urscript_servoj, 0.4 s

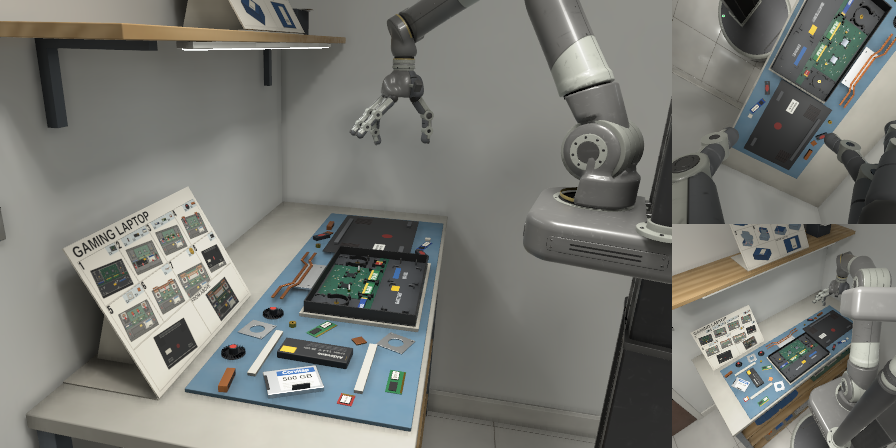R joints 20 24 -8 90 -19 82 -94, 564 -238 353, -3 3 -100, 75 67 0, 116, tips 0 -74 176, 30 125 157, 0 66 178, -30 125 157. Torso joints 873. Base. Camera 40 1160 593, 43 -84 -32, -89 -46 2
servoj([0.3438, 0.4115, -0.1370, 1.5675, -0.3347, 1.4233, -1.6348])
rq_move(60)
set_thumb([0.000, -0.074, 0.176])
set_index([0.030, 0.125, 0.157])
set_middle([0.000, 0.066, 0.178])
set_ring([-0.030, 0.125, 0.157])
set_torso([0.873])
set_base([0.000, 0.000, 0.0000])

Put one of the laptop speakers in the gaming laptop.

servoj([0.2529, 0.6105, -0.2417, 1.4555, -0.1632, 1.3152, -0.9366])
rq_move(108)
set_thumb([0.000, -0.062, 0.176])
set_middle([0.000, 0.047, 0.178])
set_base([0.000, 0.000, 0.0002])
